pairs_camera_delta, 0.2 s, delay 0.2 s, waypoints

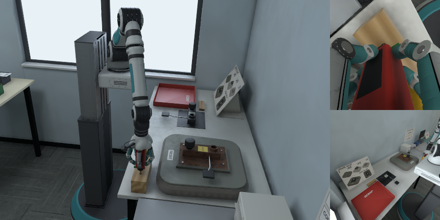R -111 235 1308, -5 89 46, 10 -45 89, 41, tips 0 -29 146, 26 -8 146, 16 23 146, -16 23 146, -26 -8 146. Base. Camera 948, 5 -89 -45

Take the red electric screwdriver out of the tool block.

position x=+1 y=-7 z=-3 rotation rx=+0.0 ry=-0.1 rz=-0.5 grip=-16 thumb thumb_x=+0 thumb_y=+32 thumb_z=-20 index index_x=-41 index_y=+13 index_z=-31 middle middle_x=-23 middle_y=-34 middle_z=-29 ring ring_x=+23 ring_y=-35 ring_z=-30 little little_x=+39 little_y=+11 little_z=-30 | base forward=+0 left=+0 turn_left=+0.0
